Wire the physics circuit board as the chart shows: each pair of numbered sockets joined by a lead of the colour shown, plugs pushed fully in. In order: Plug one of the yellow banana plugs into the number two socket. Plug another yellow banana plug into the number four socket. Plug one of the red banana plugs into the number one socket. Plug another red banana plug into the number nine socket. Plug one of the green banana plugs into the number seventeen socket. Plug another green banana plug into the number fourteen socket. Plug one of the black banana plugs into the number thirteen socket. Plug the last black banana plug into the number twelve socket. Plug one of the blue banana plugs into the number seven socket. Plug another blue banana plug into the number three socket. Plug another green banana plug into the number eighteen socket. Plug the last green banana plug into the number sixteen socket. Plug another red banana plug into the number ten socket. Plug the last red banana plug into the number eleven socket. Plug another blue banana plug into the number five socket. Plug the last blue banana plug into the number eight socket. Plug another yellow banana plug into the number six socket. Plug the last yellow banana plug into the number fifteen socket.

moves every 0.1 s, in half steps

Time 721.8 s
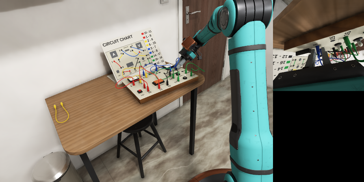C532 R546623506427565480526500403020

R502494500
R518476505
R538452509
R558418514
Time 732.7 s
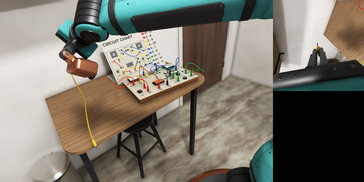C532 R433541395435544562556583499010

R667500517477532529500
R668502534478538530500
R667504548477542532500
R667506554479546532500
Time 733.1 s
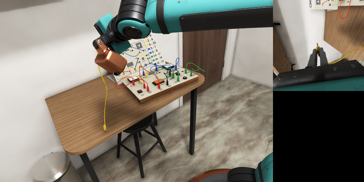C532 R458541398439542567541589481010

R667506555480548533500
R667508556480550533500
R667508557482554534500
R667508560484556535500
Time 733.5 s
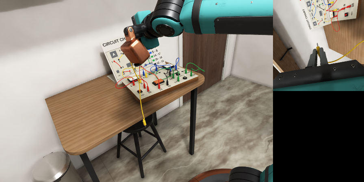C532 R489543409452540578511591460010

R665512566484560535500
R664514570485562535500
R663520576486564533500
R661524580487566534500
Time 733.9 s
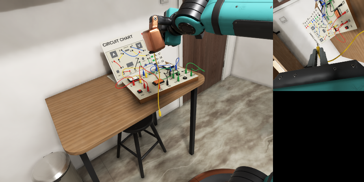C532 R517546420472540587477586454010

R658526584488566532500
R654530588489566533500
R651534593489566531500
R649536595490566530500
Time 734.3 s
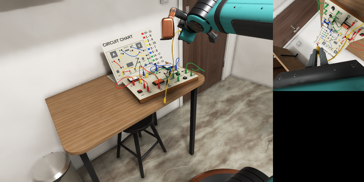C532 R543551435497544590445574462010

R649536596492564529500
R648536595492562529500
R647536594494558528500
R646538594496556528500
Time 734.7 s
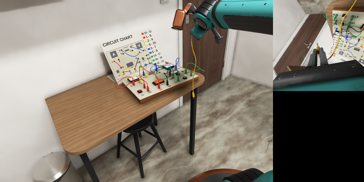C532 R567557450520550584423561482010

R645538595497554527500
R642536596499554527500
R635538603500550525500
R623538610501546525500
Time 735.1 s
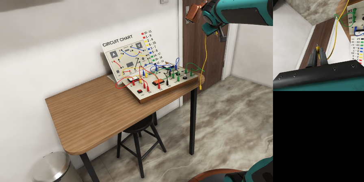C532 R588563464534555576412548504010

R597540625501538523500
R568542639502532523500
R525542650504522520500
R489542658504516520500
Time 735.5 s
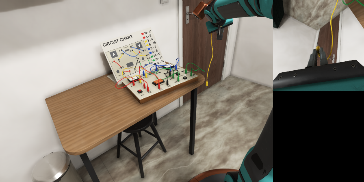C532 R604571488541561568409533525010

R456538655507510520500
R435534651508508520500
R422532646507506520500
R412532642507504520500
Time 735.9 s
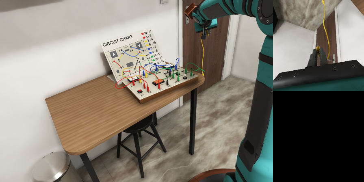C532 R595577514538564567407522531010

R403536629509502519500
R392538608507500518500
R378540569506496516500
R367542532501494514500
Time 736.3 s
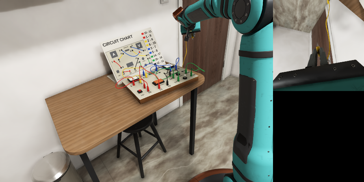C532 R578584534532565569406511533010

R359542484499492516500
R358540447498492514500
R358538418497492514500
R361538405496490512500
